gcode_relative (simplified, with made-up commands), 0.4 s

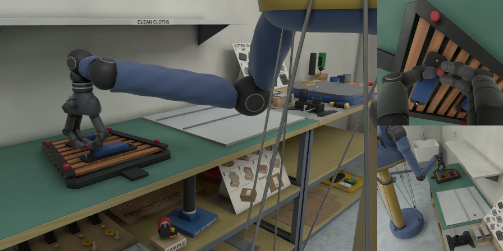R 705 -113 826, 1 0 -100, 99 -13 0, 6, tips 0 -18 159, 15 10 159, -15 10 159. Base. Camera 82 763 1199, 30 -91 -28, -95 -32 0

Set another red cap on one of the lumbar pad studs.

G91 G1 X-2.0 Y2.5 Z-1.6 A0.0 B0.0 C0.0 S0.0
